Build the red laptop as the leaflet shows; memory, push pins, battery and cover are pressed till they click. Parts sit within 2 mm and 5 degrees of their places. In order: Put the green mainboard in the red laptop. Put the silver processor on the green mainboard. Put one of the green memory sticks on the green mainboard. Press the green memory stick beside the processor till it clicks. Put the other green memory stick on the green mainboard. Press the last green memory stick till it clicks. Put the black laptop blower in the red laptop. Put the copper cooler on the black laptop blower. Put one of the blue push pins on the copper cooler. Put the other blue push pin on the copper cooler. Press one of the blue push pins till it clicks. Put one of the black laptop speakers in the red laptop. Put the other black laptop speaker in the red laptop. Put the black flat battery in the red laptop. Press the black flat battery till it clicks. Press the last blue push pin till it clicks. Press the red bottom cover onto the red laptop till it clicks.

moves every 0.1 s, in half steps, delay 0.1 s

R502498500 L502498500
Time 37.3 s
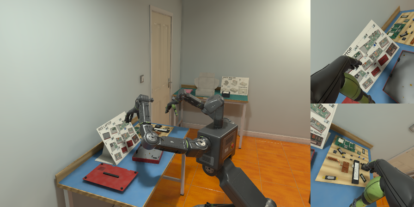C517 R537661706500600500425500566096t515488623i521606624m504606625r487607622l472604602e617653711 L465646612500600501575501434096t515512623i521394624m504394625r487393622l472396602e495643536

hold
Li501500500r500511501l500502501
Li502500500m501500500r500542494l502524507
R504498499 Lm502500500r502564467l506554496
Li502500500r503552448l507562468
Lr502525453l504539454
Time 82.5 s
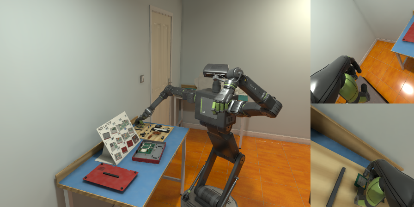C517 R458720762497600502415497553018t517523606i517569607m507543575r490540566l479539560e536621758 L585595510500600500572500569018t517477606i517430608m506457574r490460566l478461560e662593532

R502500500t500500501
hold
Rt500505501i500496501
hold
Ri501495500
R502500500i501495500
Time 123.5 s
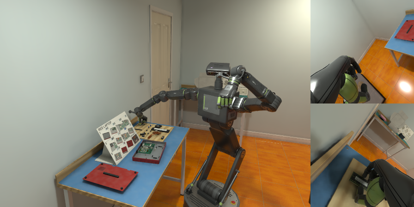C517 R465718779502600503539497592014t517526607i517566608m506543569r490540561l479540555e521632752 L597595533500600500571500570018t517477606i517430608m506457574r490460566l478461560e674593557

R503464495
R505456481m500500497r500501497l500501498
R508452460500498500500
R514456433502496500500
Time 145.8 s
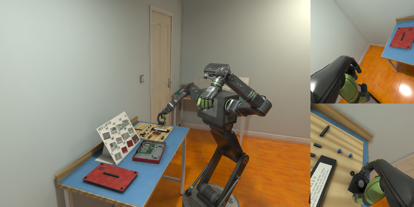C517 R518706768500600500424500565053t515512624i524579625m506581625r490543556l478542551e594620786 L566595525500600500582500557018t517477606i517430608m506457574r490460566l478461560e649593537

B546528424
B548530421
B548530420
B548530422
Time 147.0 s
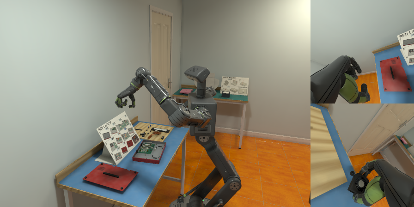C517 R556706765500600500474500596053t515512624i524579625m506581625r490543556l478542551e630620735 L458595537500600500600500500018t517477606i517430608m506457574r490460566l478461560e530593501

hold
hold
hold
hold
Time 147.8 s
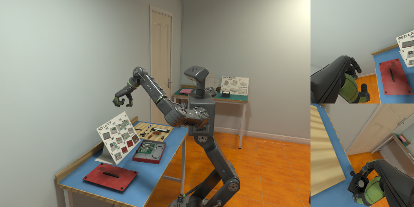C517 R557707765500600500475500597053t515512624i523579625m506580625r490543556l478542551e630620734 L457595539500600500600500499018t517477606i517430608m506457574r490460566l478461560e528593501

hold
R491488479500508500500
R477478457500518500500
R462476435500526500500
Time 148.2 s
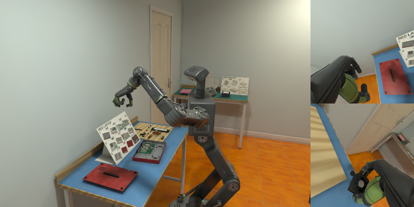C517 R555704761500600500481500598053t515512624i523579625m506580625r490543556l478542551e629621736 L457595539500600499600500499018t517477606i517430608m506457574r490460566l478461560e528593501

R454476420500532500500
R450478410500536500500e394496560
R450482406500538500500e358486564
R449488403498538498500e338494553
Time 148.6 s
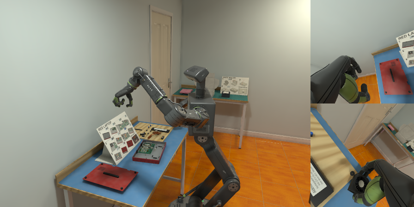C517 R545700743499600501506500600053t515512624i523579625m506580625r490543556l478542551e607621747 L457595539500600499600500499018t517477606i517430608m506457574r490460566l478461560e528593501

R447488401498538498500t501518498e329504534
R447488401500538500500e326508512
R449490401500538500500e327504496
R451494400498538498500e334504474
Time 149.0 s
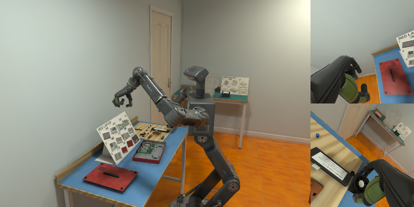C517 R534698723500600501533500594053t515512624i523579625m506580625r490543556l478542551e571622751 L457595539500600499600500499018t517477606i517430608m506457574r490460566l478461560e528593501

R449494403498538500500e348500460
R449494401498538500500e363504448
R449494401498536500500e373494438
R451496402498536498500e387488432
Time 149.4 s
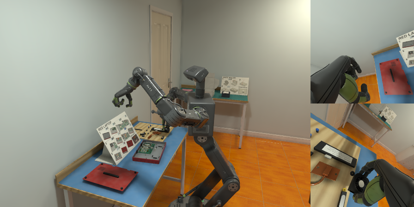C517 R523697702500600501557499582053t515512624i523579625m506581625r490543556l478542551e541622740 L457595539500600499600500499018t517477606i517430608m506457574r490460566l478461560e528593501

R449496403498538500500e398484424
R449498403498538500500e411492422
R449498404498538500500
R449500404498538500500
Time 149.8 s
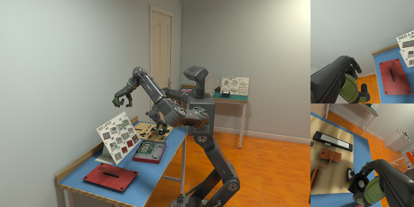C517 R511696681501600501578499563053t515512624i523579625m506581625r490543556l478542551e521621724 L457595538500600500600500499018t517477606i517430608m506457574r490460566l478461560e528593501

R449500404498538502500
R450502406498536502500
R451502406498536500500
R451502406498538502500
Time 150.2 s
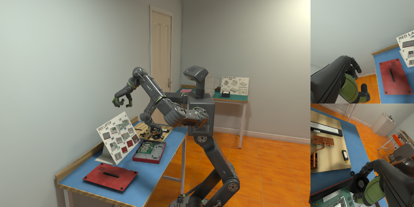C517 R500697660501600501592499539053t515512624i523579625m506581625r490543556l478542551e511625708 L457595538500600500600500499018t517477606i517430608m506457574r490460566l478461560e528593501

R451504406498538502500
R450504408498536502500
R450506408498536502500
R450508408498538502500
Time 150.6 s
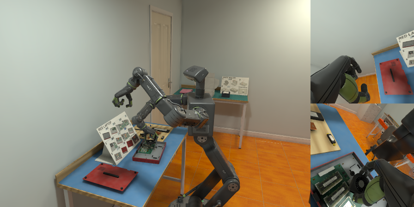C517 R490698642500600501599499515053t515512624i523579625m506581625r490543556l478542551e506628695 L457595538500600500600500499018t517477606i517430608m506457574r490460566l478461560e528593501

R452510408500538502500
R455512414500534502500
R458514423498530502500e503536413
R467514442498526502500e507534426
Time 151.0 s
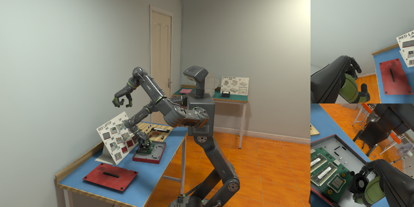C517 R479701620501600500599499486053t515512624i523579625m506581625r490543556l478542551e503635671 L457595538500600500600500499018t517477606i517430608m506457574r490460566l478461560e528593501

R478514461500520502500
R489506481
hold
R503498504498500502500
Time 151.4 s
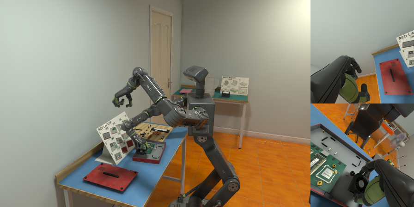C517 R476703614501600501597500477053t515512624i523579625m506581625r490543556l478542551e504637664 L457595538500600500600500499018t517477606i517430608m506457574r490460566l478461560e528592501

hold
hold
R502498502
hold
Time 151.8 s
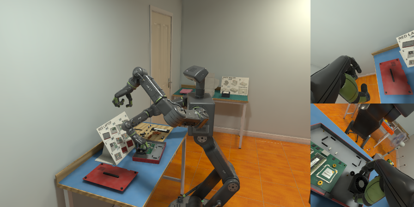C517 R476703615500600500597500477053t515512624i523579625m506581625r490543556l478542551e504637664 L457595538500600500600500499018t517477606i517430608m506457574r490460566l478461560e528592501

R505502503
R505512503
R507522505
R509526505498500500500
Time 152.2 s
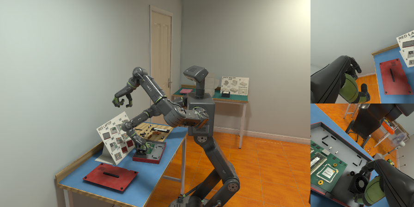C517 R476705615500600500597500477053t515512624i523579625m506581625r490543556l478542551e504638664 L457595538500600500600500499018t517477606i517430608m506457574r490460566l478461560e528592501

R507526507
R507522505498502502500
R507514503
R505504503
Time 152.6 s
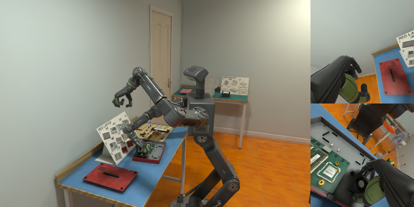C517 R477711615499600499597501476053t515512624i523579625m506581625r490543556l478542551e505642665 L457595538500600500600500499018t517477606i517430608m506457574r490460566l478461560e528592501

hold
hold
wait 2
R505496505
hold
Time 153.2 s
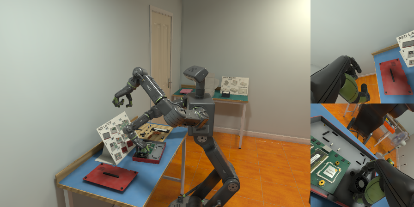C517 R477711615499600499597501476053t515512624i523579625m505581625r490543556l478542551e505642666 L457595538500600500600500499018t517477606i517430608m506457574r490460566l478461560e528592501

hold
hold
hold
R504498499500498498500
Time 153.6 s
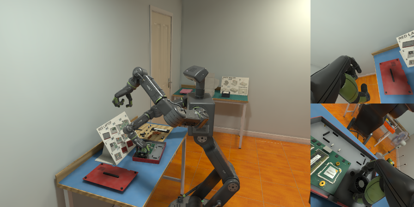C517 R477711616499600499597501476053t515512624i523579625m505581625r490543556l478542551e505642666 L457595538500600500600500499018t517477606i517430608m506457574r490460566l478461560e528592501

R502500498i500488499m500496499
hold
hold
hold
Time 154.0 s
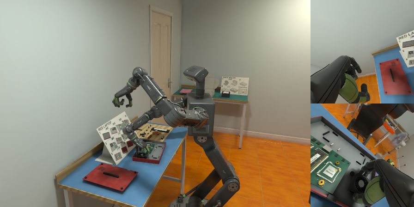C517 R477711615500600499597500477053t515512624i524579626m506581624r490543556l478542551e505642664 L457595538500600500600500499018t517477606i517430608m506457574r490460566l478461560e528592501

R504496501502500500500
R504498501502502500500
hold
R504500501
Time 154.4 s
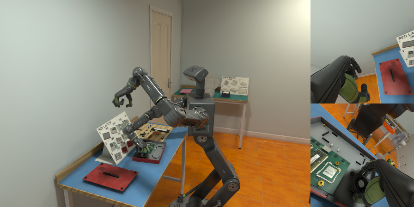C517 R477711615500600500597500476053t515512624i524579626m506581624r490543556l478542551e505642664 L457595538500600500600500499018t517477606i517430608m506457574r490460566l478461560e528592501

R504502501
hold
R502502502
R503504504
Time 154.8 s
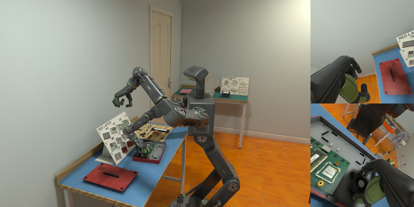C517 R477712615500600500597499476053t515512624i524579626m506581624r490543556l478542551e506642664 L457595538500600500600500499018t517477606i517430608m506457574r490460566l478461560e528592501

R503506504
R503504504
hold
hold
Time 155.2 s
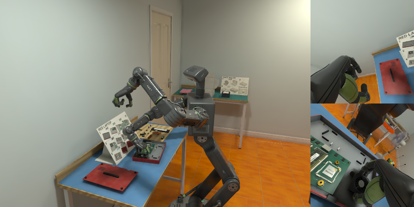C517 R477713615501600499597499476053t515512624i524579626m506580624r490543556l478542551e506643663 L457595538500600500600500499018t517477606i517430608m506457574r490460566l478461560e528592501

R503492504
R503486504502502500500
R503486504
hold
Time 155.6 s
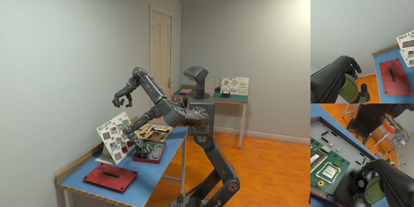C517 R477711615501600500597499475053t515512624i524579626m506581624r490543556l478542551e506642664 L457595538500600500600500499018t517477606i517430608m506457574r490460566l478461560e528592501

hold
R502496502t503518498i498487498m500495499
hold
hold
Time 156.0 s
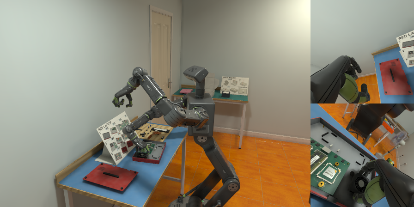C517 R477711615501600500597499475053t515512624i524579626m506581624r490543556l478542551e505642664 L457595538500600500600500499018t517477606i517430608m506457574r490460566l478461560e528592501

R502498500
R502500500
hold
R504502501
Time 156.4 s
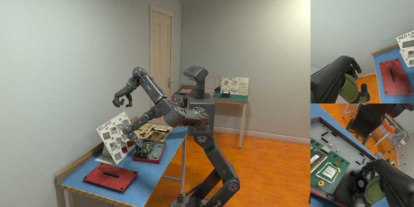C517 R477711615501600500597499475053t515512624i524579626m506580624r490543556l478542551e506642663 L457595538500600500600500499018t517477606i517430608m506457574r490460566l478461560e528592501

hold
R504504501
R502504502
R502506502
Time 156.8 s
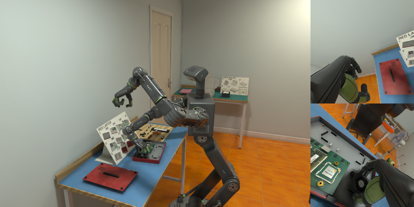C517 R477712615501600500597499475053t516512624i524579625m506580624r490543556l478542551e506642663 L457595538500600500600500499018t517477606i517430608m506457574r490460566l478461560e528592501

R503504504
R503502504500502502500
hold
hold
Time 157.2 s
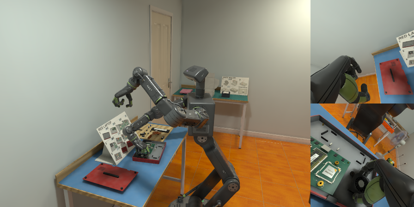C517 R477713615501600500597499475053t515512624i524579625m506580624r490543556l478542551e506643662 L457595538500600500600500499018t517477606i517430608m506457574r490460566l478461560e528592501

R501492504502498502500
R501484504502496502500
hold
R501492504
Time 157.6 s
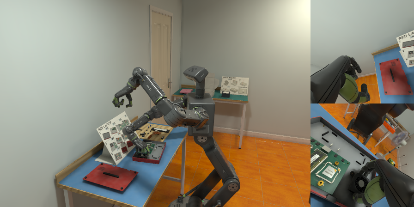C517 R477711615500600501597500477053t515512624i524579625m506581624r490543556l478542551e506642663 L457595538500600500600500499018t517477606i517430608m506457574r490460566l478461560e528592501

hold
hold
R504496501
R504498501500498500500
hold
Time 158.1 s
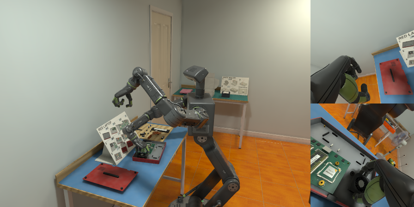C517 R477711615500600501597500477053t516512624i524579625m506580624r490543556l478542551e506642663 L457595538500600500600500499018t517477606i517430608m506457574r490460566l478461560e528592501

R504500501t501518498m500496499
R504500501
R504502501
R504504501
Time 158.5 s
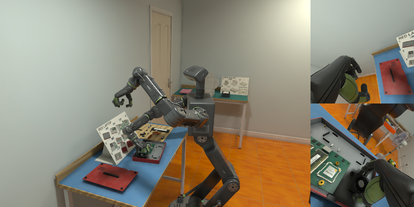C517 R477711615500600501597500477053t515512625i524579625m506581624r490543556l478542551e506642662 L457595538500600500600500499018t517477606i517430608m506457574r490460566l478461560e528592501

R504506501
R504508501
R504510501
hold
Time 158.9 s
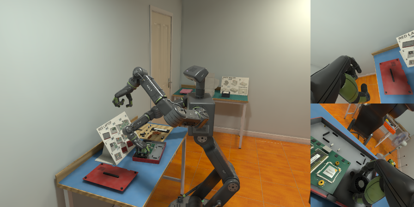C517 R477712615501600501597500477053t515511625i524579625m506580623r490543556l478542551e506642662 L457595538500600500600500499018t517477606i517430608m506457574r490460566l478461560e528592501

hold
R502500502500498502500
R502492502
R504492501
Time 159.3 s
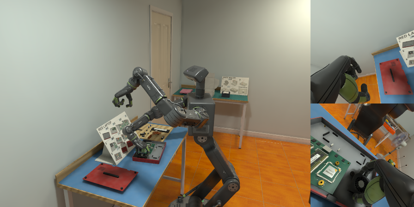C517 R477712615501600501598499478053t515511625i524579625m506580623r490543556l478542551e506642662 L457595538500600500600500499018t517477606i517430608m506457574r490460566l478461560e528592501

hold
hold
hold
R501496504500502500500
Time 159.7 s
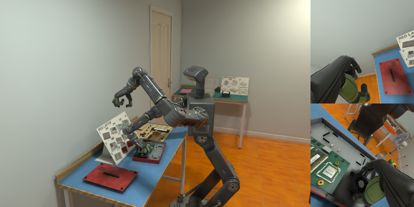C517 R477711615500600501598500478053t515511625i524579625m506580624r490543556l478542551e506642663 L457595538500600500600500499018t517477606i517430608m506457574r490460566l478461560e528592501

R501498504502504500500
R501498504
hold
hold
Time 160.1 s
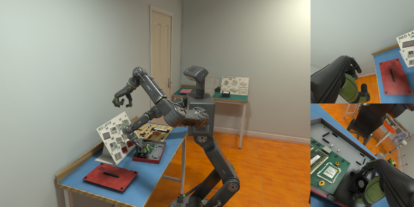C517 R477711615500600502597500476053t515511625i524579625m506580624r490543556l478542551e506642662 L457595538500600500600500499018t517477606i517430608m506457574r490460566l478461560e528592501

hold
R504498501
R506498499
R506500499
R504500499
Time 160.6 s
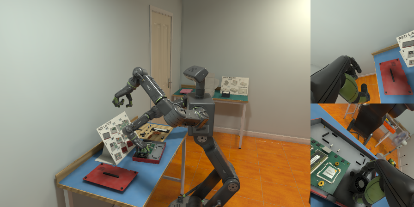C517 R477711615500600502597500477053t515511625i524579625m506580624r490543556l478542551e506642662 L457595538500600500600500499018t517477606i517430608m506457574r490460566l478461560e528592501

R504500499
R504500501
R504504501
R503506504
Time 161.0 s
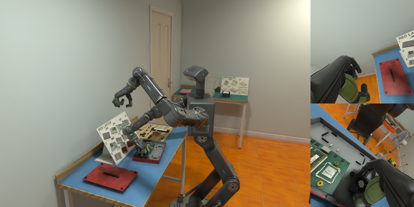C517 R477712615500600502597500477053t515511625i524579625m506580624r490543556l478542551e506642662 L457595538500600500600500499018t517477606i517430608m506457574r490460566l478461560e528592501

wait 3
Rt501510499i500494499m500498500
Rt500499500i500499500m500499500
Rt500498500i500502500m500502500
Rt500496500i500504500m500505500
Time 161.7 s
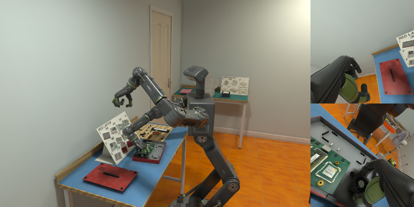C517 R477713615501600502597500477055t515510625i524580625m506580624r490543556l478542551e506643661 L457595538500600500600500499018t517477606i517430608m506457574r490460566l478461560e528592501

Rt500496500i500504500
Rt500497500
Rt500499500m500504501
hold
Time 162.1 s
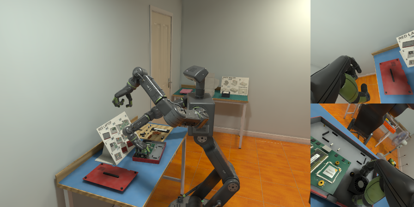C517 R477713615501600502597500476062t515506625i524583625m506583623r490543556l478542551e506643662 L457595538500600500600500499018t517477606i517430608m506457574r490460566l478461560e528592501

R504494499m500504501
R504488501i500502500m500500501r500498502l500499502
R502476502r500499503l501498503
R502464502t500501500i500502500r500498507l501498505
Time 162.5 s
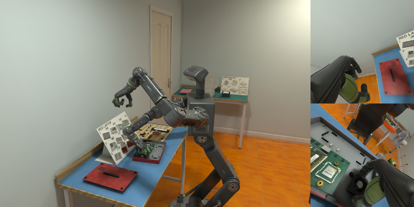C517 R477711615500600502597500477064t515506625i524585625m506586625r490542557l478541552e505641663 L457595538500600500600500499018t517477606i517430608m506457574r490460566l478461560e528592501

R502456502l501499503
R503454504m500501500r500499503
R504462501r500500502l500500502
R504480501r500500502
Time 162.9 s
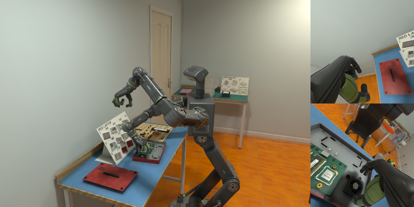C517 R477703615500600502597500477064t515507625i524586625m506586625r490541563l479540556e504637666 L457595538500600500600500499018t517477606i517430608m506457574r490460566l478461560e528592501

hold
Rr500500502l500500502
hold
Ri499501500m500499500
Rt500496501i498506501m499489498
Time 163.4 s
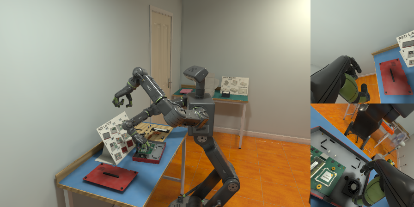C517 R477702615500600502597500477064t515507625i524586625m506586625r490541566l478539559e504637666 L457595538500600500600500499018t517477606i517430608m506457574r490460566l478461560e528592501

Rt500489500i495513500m499468481
Rt500484499i493517499m499461463r500499500
Rt501485498i494513498m501470458l501500501
Ri498507498m500489471
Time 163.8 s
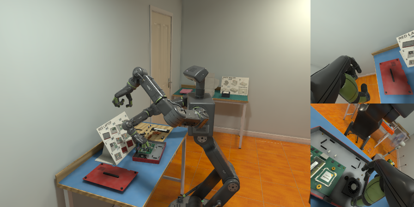C517 R477702615500600502597500477067t515494625i518601625m505550598r490540566l478539559e504637666 L457595538500600500600500499018t517477606i517430608m506457574r490460566l478461560e528592501

Ri498502499m501497487
Rm500499494
Rm501499496
R504492514t500511501i500488500
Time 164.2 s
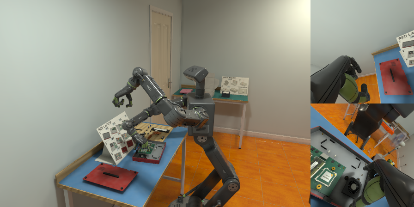C517 R477702615500600502597500477070t515488623i515602625m506543577r490540566l479539560e504637666 L457595538500600500600500499018t517477606i517430608m506457574r490460566l478461560e528592501

R509482533
R517474556498502500500t500513500i500489499
R522474578t500510496i500490488
R524478593500504498500t500512490i501488483
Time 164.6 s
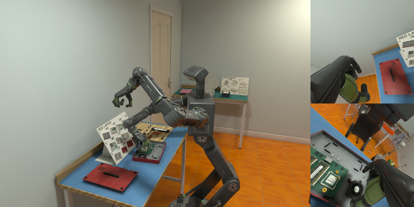C517 R479698623500600501597500476051t516501624i515590624m507543575r490540566l479539560e504635681 L457595538500600500600500499018t517477606i517430608m506457574r490460566l478461560e528592501

R525482601500504498500t500513484i501489485
R528486603500504498500t500510486i501491492
R528488603t501511491i501490498
R528492603500502498500t501510497i500494500
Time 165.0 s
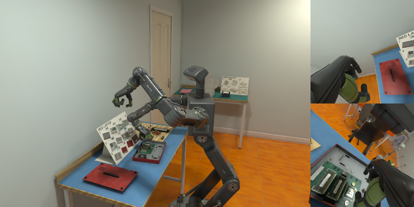C517 R485695644501600501596500473028t516516608i516575608m507543575r490540566l479539560e509632703 L457595538500600500600500499018t517477606i517430608m506457574r490460566l478461560e528592501

R526494603500504498500t501506499i501495500
R528496605500504498500
R528498605500504498500i500498500
R528502605
